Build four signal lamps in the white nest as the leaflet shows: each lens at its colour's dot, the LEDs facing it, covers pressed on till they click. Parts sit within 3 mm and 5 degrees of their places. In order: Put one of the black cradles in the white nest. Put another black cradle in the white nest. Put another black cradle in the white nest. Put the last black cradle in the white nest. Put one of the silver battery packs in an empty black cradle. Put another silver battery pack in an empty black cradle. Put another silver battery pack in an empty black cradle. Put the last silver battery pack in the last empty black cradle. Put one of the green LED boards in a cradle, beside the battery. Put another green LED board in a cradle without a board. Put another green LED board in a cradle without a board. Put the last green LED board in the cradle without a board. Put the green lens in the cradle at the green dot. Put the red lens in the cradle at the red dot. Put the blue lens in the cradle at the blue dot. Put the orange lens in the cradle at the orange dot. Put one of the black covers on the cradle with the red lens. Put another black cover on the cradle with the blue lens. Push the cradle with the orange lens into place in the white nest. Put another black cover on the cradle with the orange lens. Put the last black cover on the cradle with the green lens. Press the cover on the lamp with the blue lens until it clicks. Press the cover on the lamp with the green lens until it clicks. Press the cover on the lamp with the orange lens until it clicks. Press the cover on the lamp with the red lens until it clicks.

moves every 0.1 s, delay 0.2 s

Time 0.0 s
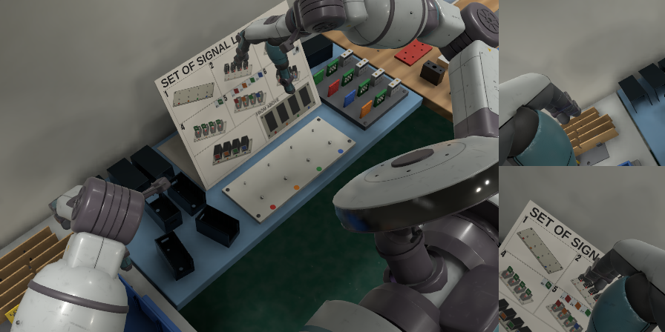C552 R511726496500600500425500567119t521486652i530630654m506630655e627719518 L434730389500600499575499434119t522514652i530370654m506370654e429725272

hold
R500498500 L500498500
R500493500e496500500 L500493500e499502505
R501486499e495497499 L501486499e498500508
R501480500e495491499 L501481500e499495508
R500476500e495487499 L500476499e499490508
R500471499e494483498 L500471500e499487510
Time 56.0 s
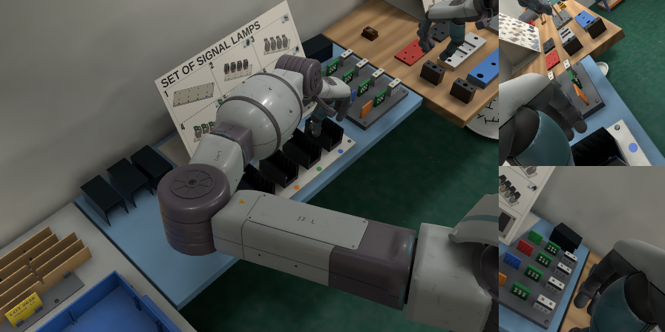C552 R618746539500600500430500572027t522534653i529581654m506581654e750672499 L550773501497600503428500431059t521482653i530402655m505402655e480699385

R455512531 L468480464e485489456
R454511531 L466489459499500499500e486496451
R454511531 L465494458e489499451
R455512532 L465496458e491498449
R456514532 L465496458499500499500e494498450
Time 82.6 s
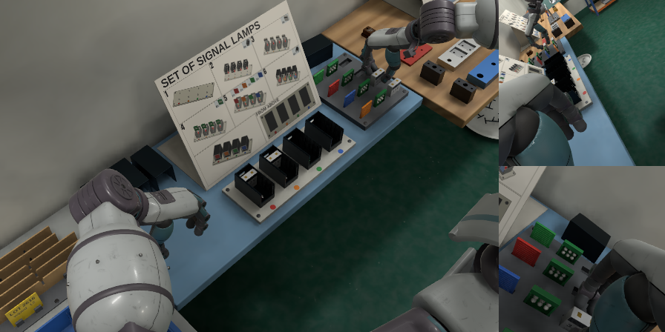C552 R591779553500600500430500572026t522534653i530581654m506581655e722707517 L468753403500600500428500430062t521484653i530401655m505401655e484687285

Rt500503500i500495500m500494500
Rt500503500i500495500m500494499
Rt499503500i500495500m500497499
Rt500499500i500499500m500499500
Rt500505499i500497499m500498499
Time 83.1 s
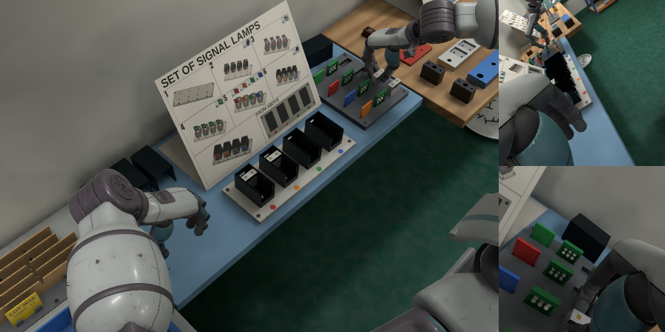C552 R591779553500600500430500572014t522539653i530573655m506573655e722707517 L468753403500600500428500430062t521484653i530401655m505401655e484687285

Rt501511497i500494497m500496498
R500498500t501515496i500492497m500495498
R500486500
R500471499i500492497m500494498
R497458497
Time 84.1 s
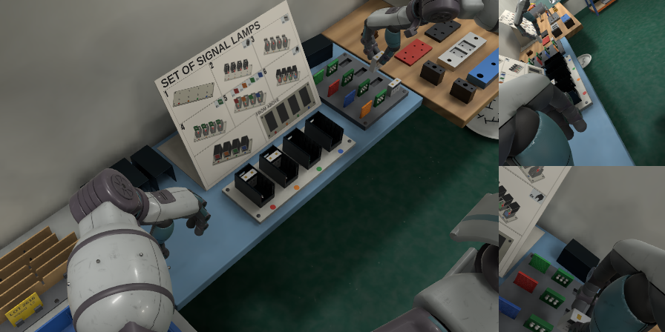C552 R585759547501600501430500572011t522540653i530572654m506572655e720703519 L468753403500600500428500430062t521484653i530401655m505401655e484687285

R460500460502500497500
R461500459502500497500e448518512
R461500459502500498500
R461500460502500498500
R462500460501499497500
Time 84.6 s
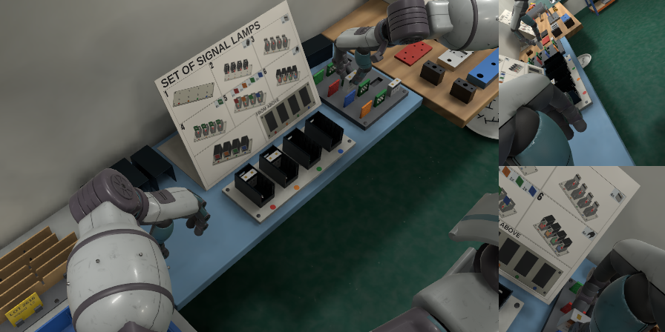C552 R565758526505600504431500572011t522540653i530572654m506572655e696714526 L468753403500600500428500430062t521484653i530401655m505401655e484687285

R462499460502499497500e441514501
R461500459502500498500e440512498
R462501459502500498500e440511495
R463502461502500498500e442511493
R466503465502500498500e446509491
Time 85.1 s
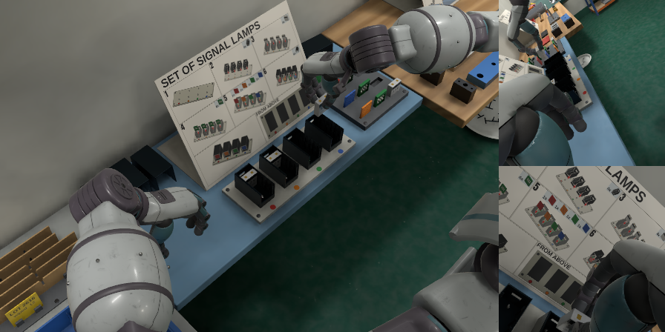C552 R544758505509599507430501572011t522540653i530572654m506572655e665723527 L468753403500600500428500430062t521484653i530401655m505401655e484687285

R473506472e460508491
R482507481501500499500
R492506491
hold
hold
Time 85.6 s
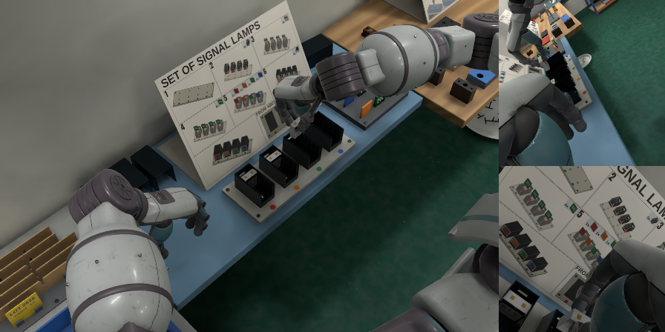C552 R530761490512599510430501572011t522540653i530572654m506572655e640728523 L467753403500600500428500430062t521484653i530401655m505401655e484687285

hold
R500501500
R499502500499500499500
R499504501499501497500
R499505502499501496500
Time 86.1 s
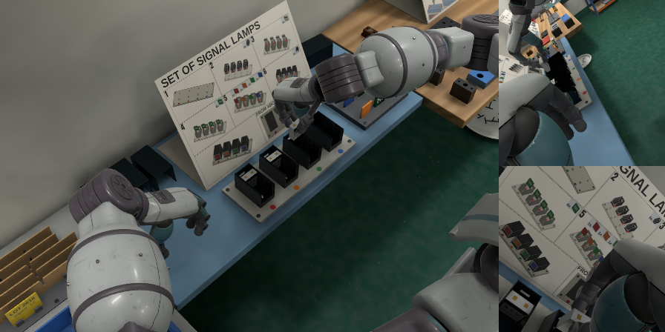C552 R530761490512599509430502572011t522540653i530572654m506572655e640728523 L468753403500600500428500430062t521484653i530401655m505401655e484687285

R498506502499501496500
R499505502
R500505500
R500504499
R499502499
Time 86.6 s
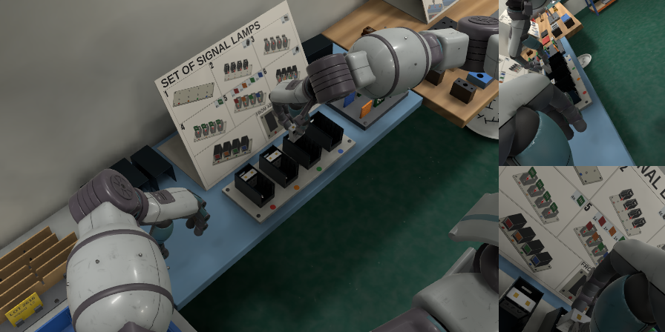C552 R529764491517598508432506573011t522540653i530572654m506572655e638729522 L467753403500600500428500430062t521484653i530401655m505401655e484687285

R499502500499500501500
R501504502498500503500
R503504503496500504500
R504504503495500505500
R504504503494500506500
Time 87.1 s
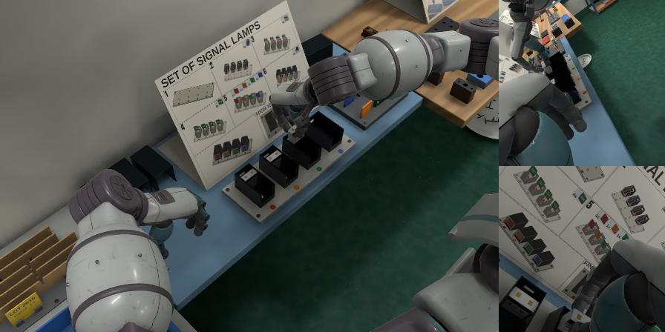C552 R529766491515599506432506573011t522540653i530572654m506572655e639730522 L467753403500600500428500430062t521484653i530401655m505401655e484687285

R503504503495500506500
R502505502497500504500
R501506501
R500505500e502499501
R499506500
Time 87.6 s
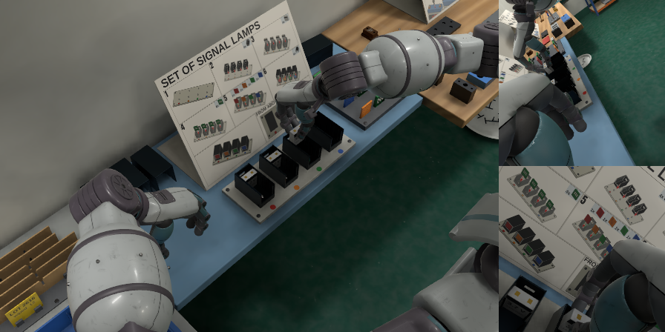C552 R531768492507600498431506572011t522540653i530572654m506572655e648733522 L468753403500600500428500430062t521484653i530401655m505401655e484687285

R500506500
R500506500
R500505500
R500505500
R500505500
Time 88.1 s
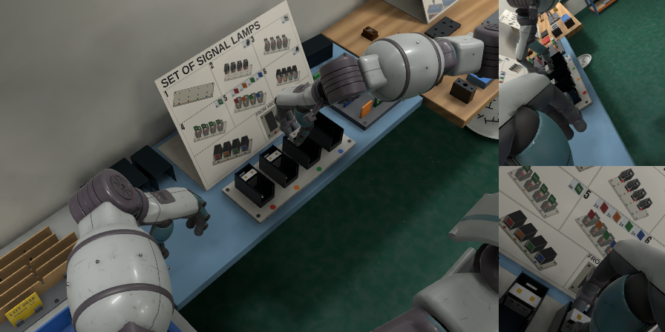C552 R530771492507600498431506572011t522540653i530572654m506572655e649734522 L468753403500600500428500430062t521484653i530401655m505401655e484687285

R500506500
hold
R500500500
hold
hold
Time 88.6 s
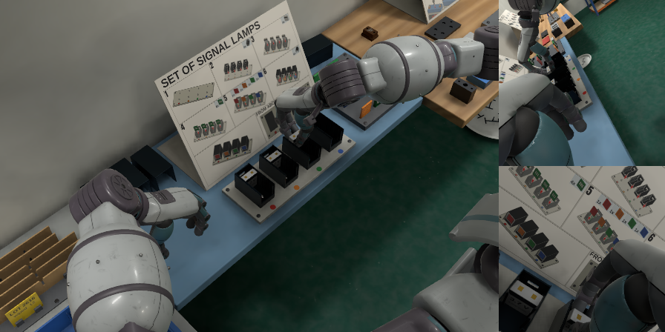C552 R530773492506600498431506572011t522540653i530572654m506571655e649735521 L468753403500600500428500430062t521484653i530401655m505401655e484687285

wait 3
Rt501512497i499494499m500495498
Rt500505499i500497499m500498499
Rt500499500i500500499m500501500
Ri500501500
Ri500501500m500501500
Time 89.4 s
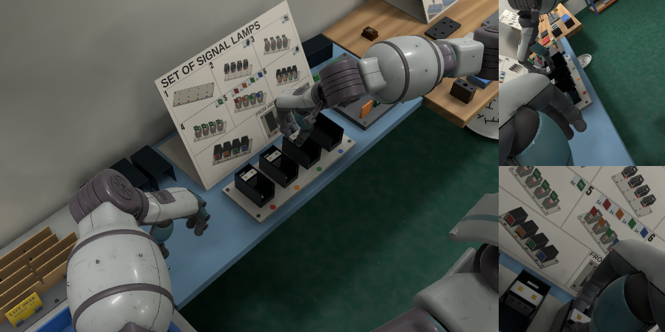C552 R530773492506600498431506572012t522539653i530572654m506572655e649735521 L468753403500600500428500430062t521484653i530401655m505401655e484687285

Rt500500499i500501500m500502500
Rt500498500i500503500m500503500
Rt500497500i500504500m500504500
Rt500498500m500504500
Rt501500500i501504500m500504501
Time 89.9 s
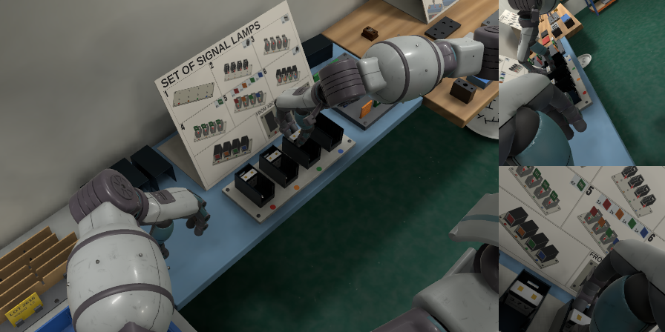C552 R530773492506600498431506572015t522537653i530573654m506573654e649735521 L468753403500600500428500430062t521484653i530401655m505401655e484687285

R500500500t500501500i501504501m500504501
R504491503t500499500i501507501m500509501
R509480507i500508501m500510501
R521477516i500504500m500504500
R534483525500500501500i499500500m500499499e542484511
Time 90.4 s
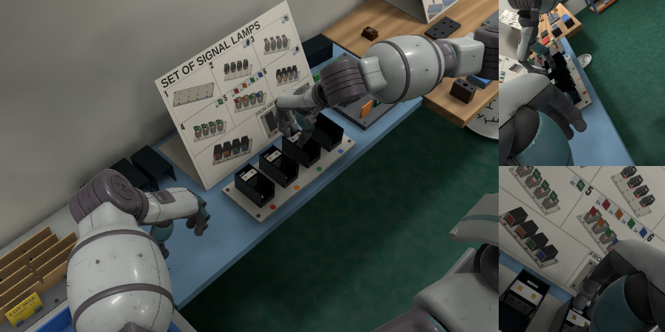C552 R531770493506600498431506572025t522536653i531581654m506582655e651733523 L467753403500600500428500430062t521484653i530401655m505401655e484687285

R543491532m500497499e555484510
R545496534500499501500m500498500e560485506
R544499533i500499500e561483503
R544500533500500501500
R544500533
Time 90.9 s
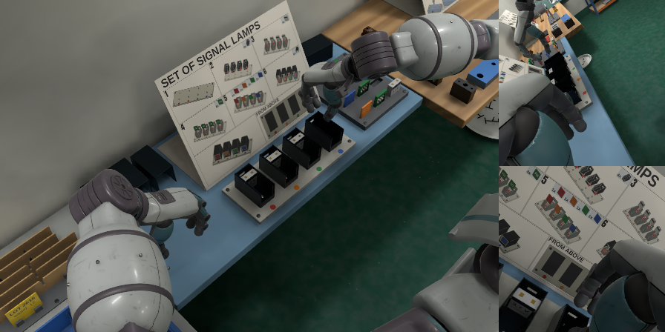C552 R549764505505600499431504572027t522535653i530582655m506582654e672727526 L468753403500600500428500430062t521484653i530401655m505401655e484687285

R545501533500500501500
R544500533
R544501533500500501500e555472489
R544501533500501502500e553468487
R545501533
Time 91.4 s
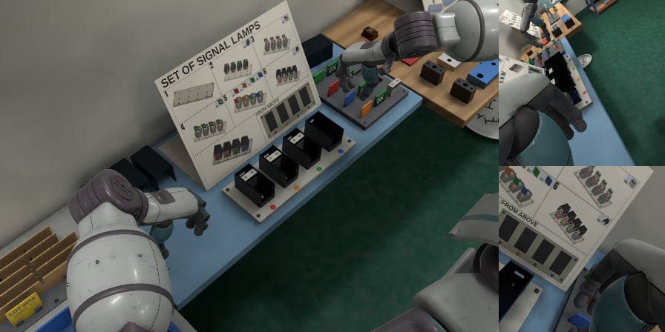C552 R572764523503600499430503571027t522535653i530582654m506582655e703716523 L468753403500600500428500430062t521484653i530401655m505401655e484687285

R543504531500500501500
R540507530
R530513522500500501500
R519517514
R509513507
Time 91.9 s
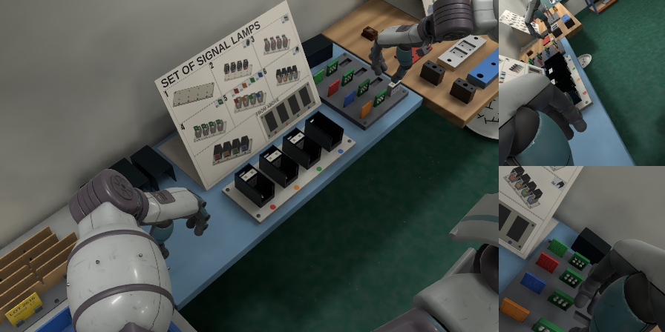C552 R595766540501600500430501572027t522535653i530582654m506582655e728701515 L468753403500600500428500430062t521484653i530401655m505401655e484687285

hold
R499500500
R499500499
hold
hold
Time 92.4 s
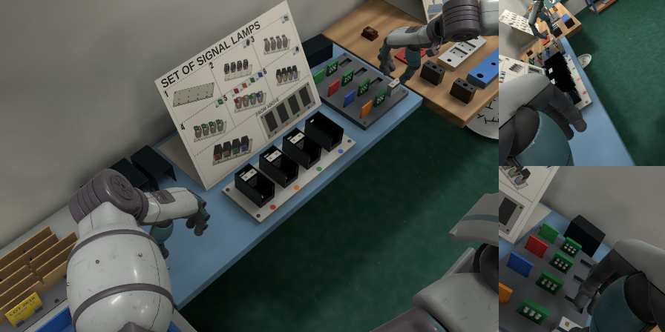C552 R600771543500600499430501572027t522535653i530582654m506582655e732699513 L468753403500600500428500430062t521484653i530401655m505401655e484687285

R500509499
R500518499501500501500
R501521500
R501517500
R500510500
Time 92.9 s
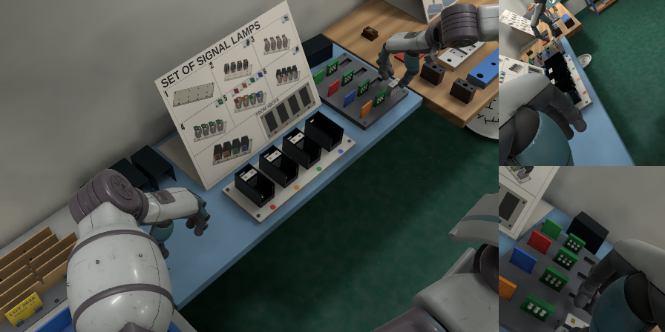C552 R600775543500600500430500572027t522535653i530582654m506582655e732700513 L468753403500600500428500430062t521484653i530401655m505401655e484687285

hold
hold
Ri500499500m500498500
Rt500504500i500495500m500495500
Rm500495500
Rt500504500i500495500m500495500
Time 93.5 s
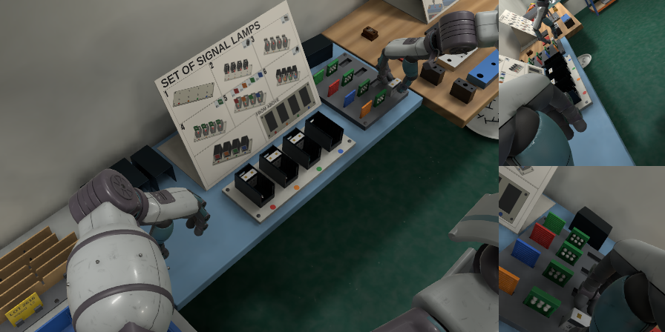C552 R600779543500600500430499572024t522536653i530580655m506580655e732701513 L468753403500600500428500430062t521484653i530401655m505401655e484687285

Rt500503500i500495500m500495500
Rt500503500i500495500m500495500
Rt499503500i500495500m500494500
Rt500502499i500498499m500499499
Rt500508498i500496498m500499498
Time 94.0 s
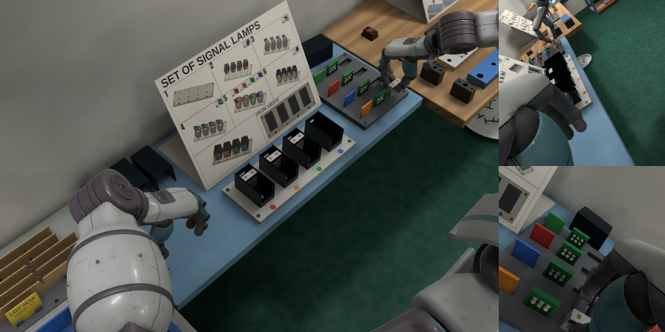C552 R600779543500600500430499572013t522539653i530573655m506573655e732701513 L468753403500600500428500430062t521484653i530401655m505401655e484687285

Rt501513496i500493497m500497498
R500498500t501514496m500496498
R500488500i500492497m500495498
R500474500
R499461499
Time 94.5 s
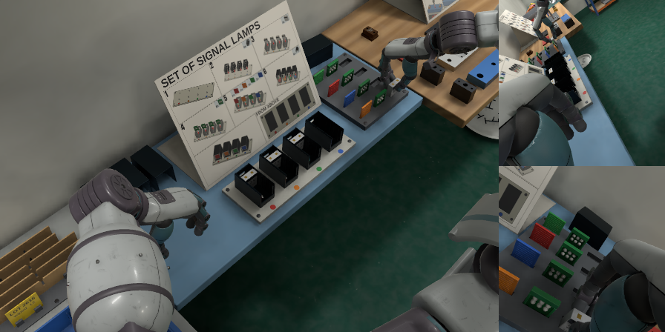C552 R600777543500600500430499572011t522541653i530572654m505573654e732701513 L468753403500600500428500430062t521484653i530401655m505401655e484687285

R495456496
R481465487500500498500e485502510
R468477478501500497500
R459488472502500497500
R457496471502500497500
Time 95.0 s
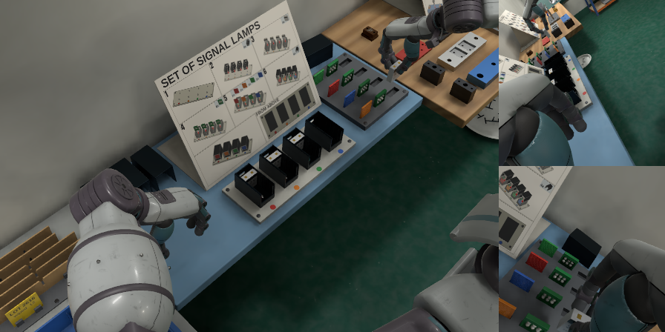C552 R595760539501600501430500572011t522541653i530572654m505573654e731698514 L468753403500600500428500430062t521484653i530401655m505401655e484687285

R456498470502500497500
R457499470502500497500e444526517
R458500470502500498500
R458500470503500498500
R457500469503499497500
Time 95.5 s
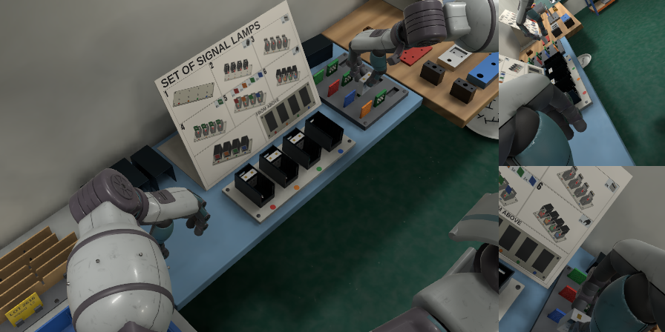C552 R571758523505600504431501572011t522541653i530572654m505573654e699715525 L468753403500600500428500430062t521484653i530401655m505401655e484687285

R458501470502499497500e438517505
R460501472502500498500e442513502
R464503475502500498500e447512499
R472505480502500498500e459510497
R481508486
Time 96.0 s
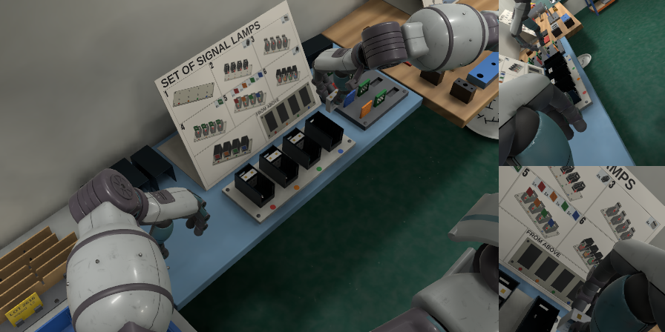C552 R551758509509599508430501572011t522541653i530572654m505573654e673723527 L467753403500600500428500430062t521484653i530401655m505401655e484687285

R491505493
hold
R500500500
hold
hold
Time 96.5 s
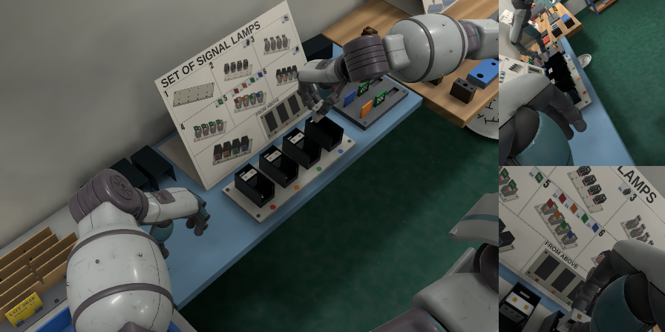C552 R544761504511599509431501572011t522541653i530572654m505573654e661727526 L468753403500600500428500430062t521484653i530401655m505401655e484687285

R500502501
R500504501501501499500
R500506501
R499506501501502499500
R500506501
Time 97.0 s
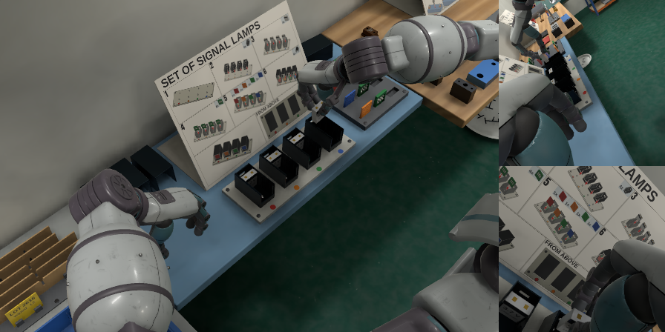C552 R544762504512599510431501572011t522541653i530572654m505573654e660727526 L468753403500600500428500430062t521484653i530401655m505401655e484687285

R500505500
R500503500
R499502499
R499502500499500501500
R501503501498500502500
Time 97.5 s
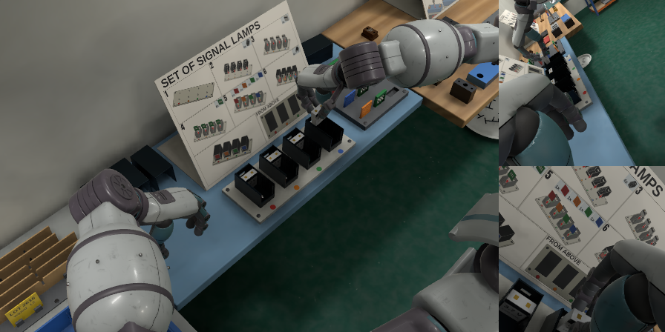C552 R544764505513599510432501574011t522541653i530572654m505573654e660729525 L468753403500600500428500430062t521484653i530401655m505401655e484687285

R502504502496500504500
R504505503495500505500
R504505503494500506500
R504504503495500506500
R503504502496500504500
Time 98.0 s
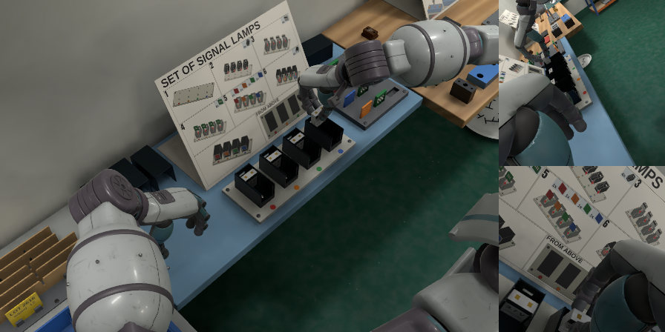C552 R545767505507600504432501574011t522541653i530572654m505573654e664730525 L468753403500600500428500430062t521484653i530401655m505401655e484687285

R501505501
R499505501
R499506500e501499501
R500506500t502513496m501495498
R501505500
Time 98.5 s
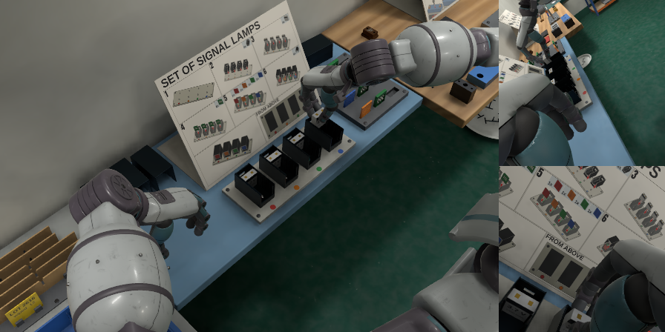C552 R545770506502600500432502573011t522541653i530572654m505573654e670731524 L468753403500600500428500430062t521484653i530401655m505401655e484687285

R500505500
R500506500
R500506500
R500506500
R500504500
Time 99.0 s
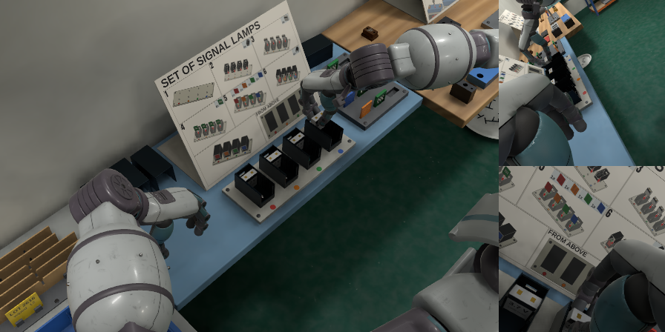C552 R545773506502600500432502573011t522541653i530573654m506573654e671732524 L468753403500600500428500430062t521484653i530401655m505401655e484687285

hold
hold
Rt501509498i499494499m500497499
Rt500503500i500498500m500499500
Rt500499500i500501500m500501500
hold
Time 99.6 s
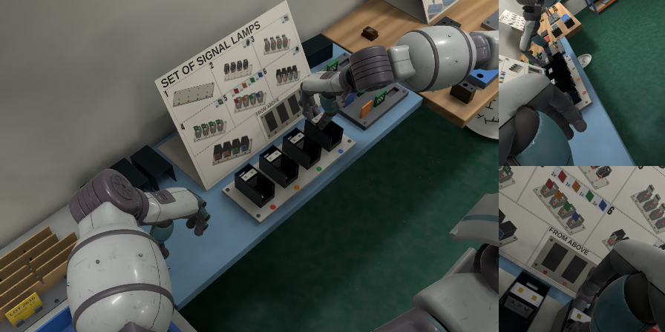C552 R545773506502600500432501573011t522541653i530573654m506573654e671733524 L468753403500600500428500430062t521484653i530401655m505401655e484687285

Rt500500499i500502500m500502500
Rt500500499
Rt500499500i500503500m500503500
Rm500503500
R500498501i501504500m500503501
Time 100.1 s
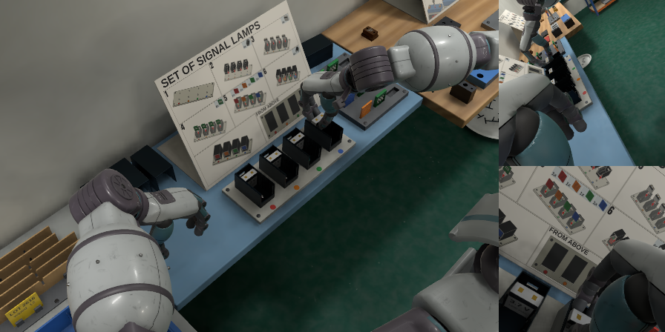C552 R545773506502600500432501573015t522539653i530573654m506574654e671733524 L468753403500600500428500430062t521484653i530401655m505401655e484687285

R502488505t501501500m500503501
R505478512
R513478526500499500500t500501500i500501500m500502500
R519484539t499500500i499501500e532479506
R522492547t499499500e536479504
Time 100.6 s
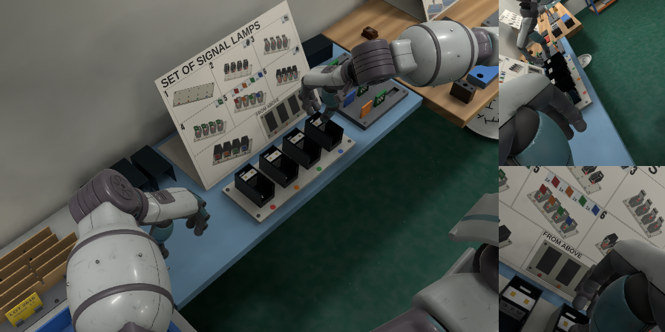C552 R546769508502600500432501573019t522538653i531577654m506577654e672730525 L467753403500600500428500430062t521484653i530401655m505401655e484687285

R522497549500500501500e535483501
R519500550e531487499
R515500551500499501500e524488499
R510500552e516490500
R506501553e509493500
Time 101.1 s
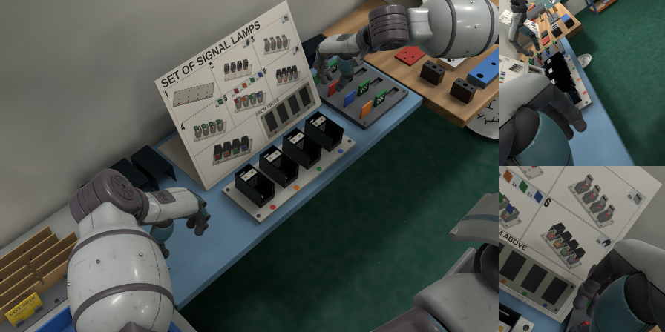C552 R557764532502600500431501573020t521538653i530578654m506579654e689721526 L468753403500600500428500430062t521484653i530401655m505401655e484687285

R503504550500500501500e503496500
R501508545e500499500
R501515531e499503500
R500516517501500501500
R500511506
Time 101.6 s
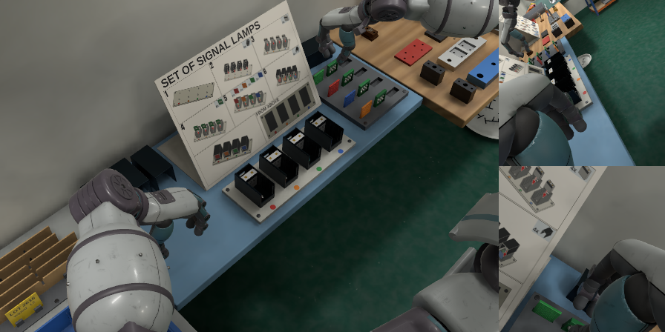C552 R560766559501600499430501572020t521538653i530578654m506579654e692718526 L468753403500600500428500430062t521484653i530401655m505401655e484687285

R500503501
hold
hold
R500509499
R501517499
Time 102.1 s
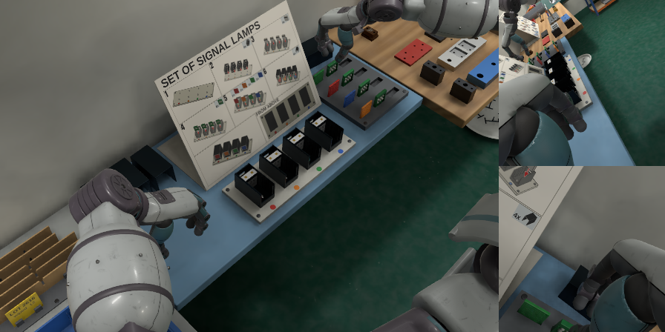C552 R560770563500600500430500572020t521538653i530578654m506579654e692719526 L468753403500600500428500430062t521484653i530401655m505401655e484687285

R501521500
R500517500
R500511500
R500503500
hold
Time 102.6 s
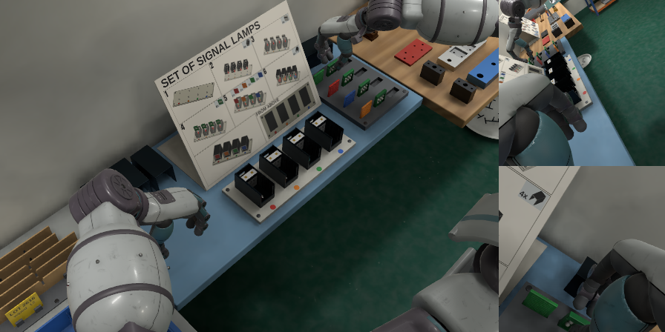C552 R561778563500600500430500572020t521538653i530578654m506579654e692722525 L468753403500600500428500430062t521484653i530401655m505401655e484687285

Rt500501500m500499500
Rt500504500i500497500m500495500
hold
Rt500504500m500495500
Rt500503500i500497500m500495500
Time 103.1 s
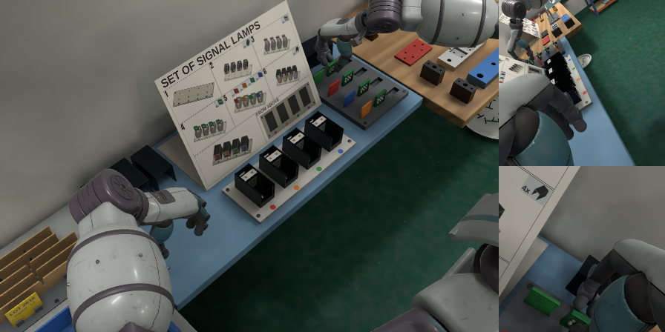C552 R561779563500600500430500572018t522539653i530578654m506577654e693722525 L468753403500600500428500430062t521484653i530401655m505401655e484687285

Rt500503500m500495500
Rt500503500i500497500m500495500
Rt500503501i500497501m500495500
Rt500499500i500497500m500500499
Ri500495500m500501499
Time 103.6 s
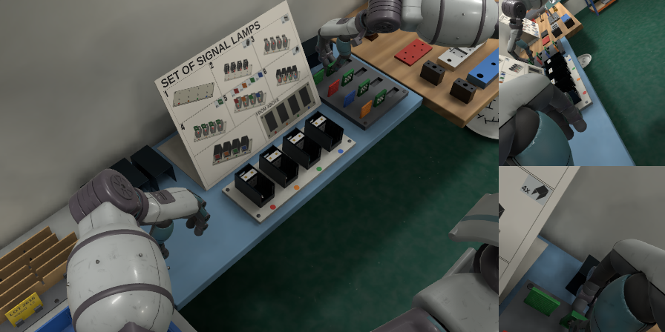C552 R561779563500600500430500572007t522544653i530573654m506570655e693722525 L468753403500600500428500430062t521484653i530401655m505401655e484687285

Ri500495500
Ri500495500
Rt500506499i500499499m500499500
Rt501512497i500497498m500497499
R500498500t501516495i499493496m500496498
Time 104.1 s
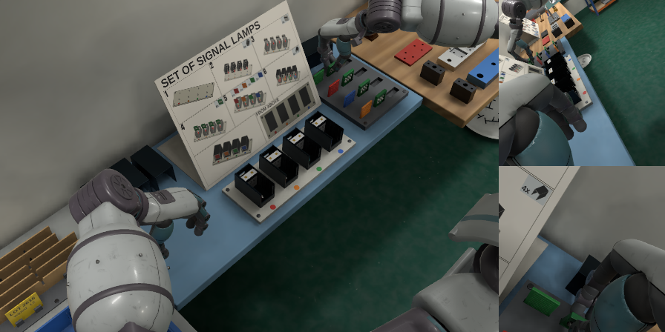C552 R561778563500600500430500572007t522542653i530568655m506570654e693722525 L468753403500600500428500430062t521484653i530401655m505401655e484687285

R500486500m500495498
R500472499i500491497
R499459496e499484505
R497455489t501512497e497483506
R492464475500500499500e492490505
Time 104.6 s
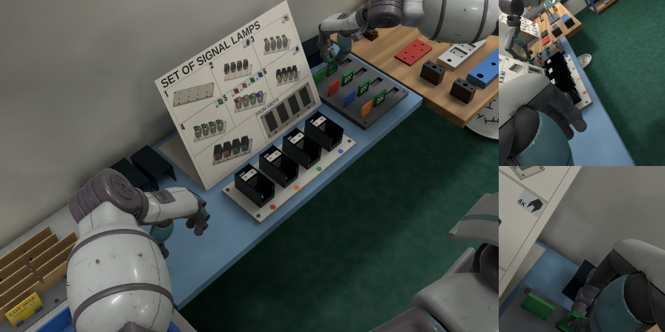C552 R561773563500600500430500572003t522546652i530569654m506569654e693720525 L468753403500600500428500430062t521484653i530401655m505401655e484687285

R487481458501500498500e487500503
R484491450e482505502
R483497448501500498500e478508502
R483500448501500498500e474511501
R481500448501500498500e470510501
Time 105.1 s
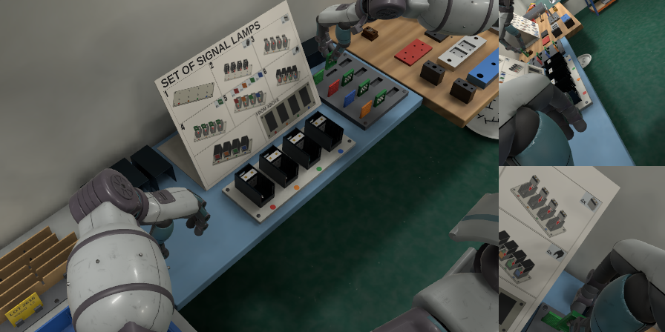C552 R555757544501600502431499572003t522546653i530569655m506570655e686718527 L468753403500600500428500430062t521484653i530401655m505401655e484687285

R480500449501500498500e466510501
R479500449501500498500e462511500
R477501450501500498500e458512498
R475500451501499498500e454511496
R474501452501499498500e451510494
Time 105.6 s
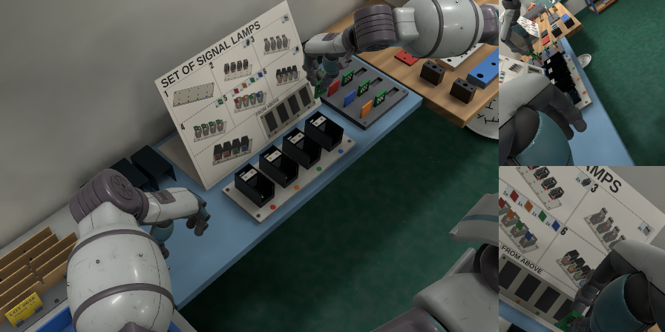C552 R546757520504600504431500572003t522546653i530569655m506570655e672723528 L468753403500600500428500430062t521484653i530401655m505401655e484687285

R472500452501500498500e448509492
R471499453501500498500e446509489
R470500454501500498500e446508487
R470501455502500498500e446507484
R469500455e446505481
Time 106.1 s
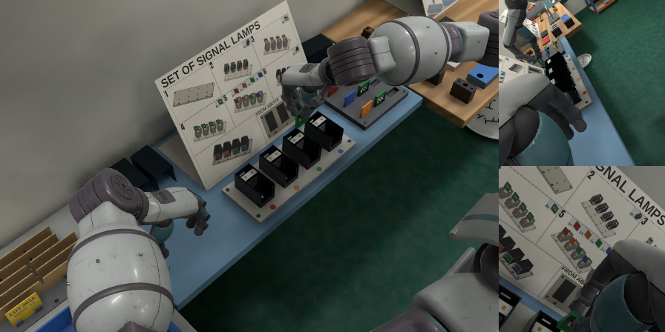C552 R532757494507600506430500572003t522546653i530569655m506570655e646728524 L468753403500600500428500430062t521484653i530401655m505401655e484687285

R469500455501499498500e447504479
R469500455501499498500e448503477
R470502456502500499500e451502475
R473503460t502512496i499490496m501494497e457502475
R479506469501500499500e469503479
